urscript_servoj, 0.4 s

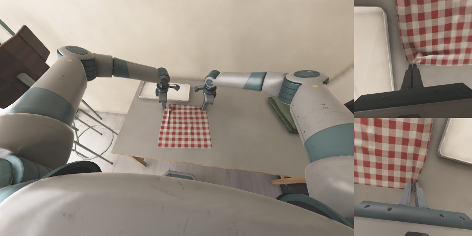R joints 79 21 -108 79 83 -67 -36, 654 -108 14, 0 0 -100, 99 12 0, 13. L joints 83 28 -113 90 81 -67 -15, 617 172 26, -1 5 -100, -99 -17 0, 2. Torso joints 696. Base. Head 8 58. Camera 124 10 696, 52 7 -85, 14 -99 0
servoj([1.3742, 0.3647, -1.8794, 1.3765, 1.4482, -1.1611, -0.6209]) # right
rq_move(229) # right
servoj([1.4402, 0.4943, -1.9638, 1.5704, 1.4194, -1.1689, -0.2603]) # left
rq_move(250) # left
set_torso([0.696])
set_base([0.000, 0.000, 0.0000])
set_head([0.1404, 1.0118])

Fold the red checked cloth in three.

servoj([1.3718, 0.3743, -1.8819, 1.4015, 1.4439, -1.1639, -0.6055]) # right
rq_move(243) # right
servoj([1.4405, 0.4942, -1.9637, 1.5702, 1.4197, -1.1692, -0.2614]) # left
rq_move(253) # left
set_base([0.000, 0.000, 0.0002])
